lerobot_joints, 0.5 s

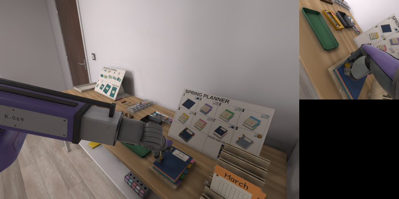R joints 29 75 77 38 -63 -87, 609 -188 53, 7 -7 -100, 74 67 1, 12, tips 14 34 121, 24 60 122, 6 62 123, -8 28 65, -17 31 57. Torso joints 693. Base. Camera 345 -559 517, 46 80 -38, 87 -49 1
{"j1.pos": 28.9, "j2.pos": 75.4, "j3.pos": 77.4, "j4.pos": 38.5, "j5.pos": -62.7, "j6.pos": -87.4, "grip.pos": 13, "thumb_x.pos": 13.9, "thumb_y.pos": 34.2, "thumb_z.pos": 121.3, "index_x.pos": 24.0, "index_y.pos": 60.1, "index_z.pos": 122.2, "middle_x.pos": 5.8, "middle_y.pos": 61.6, "middle_z.pos": 122.7, "ring_x.pos": -7.9, "ring_y.pos": 28.4, "ring_z.pos": 64.6, "little_x.pos": -17.0, "little_y.pos": 31.1, "little_z.pos": 56.5, "t1.pos": 693.4, "forward.pos": 0.0, "left.pos": 0.0, "turn_left.pos": 0.0}

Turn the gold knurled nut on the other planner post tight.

{"j1.pos": 18.4, "j2.pos": 73.4, "j3.pos": 16.6, "j4.pos": -4.6, "j5.pos": -35.2, "j6.pos": -3.0, "grip.pos": 0, "thumb_x.pos": 17.4, "thumb_y.pos": 49.6, "thumb_z.pos": 115.1, "index_x.pos": 22.8, "index_y.pos": 54.9, "index_z.pos": 120.6, "middle_x.pos": 5.7, "middle_y.pos": 51.1, "middle_z.pos": 118.0, "ring_x.pos": -8.0, "ring_y.pos": 28.5, "ring_z.pos": 63.3, "little_x.pos": -16.4, "little_y.pos": 30.8, "little_z.pos": 57.5, "t1.pos": 693.3, "forward.pos": 0.0, "left.pos": -0.1, "turn_left.pos": 0.0}
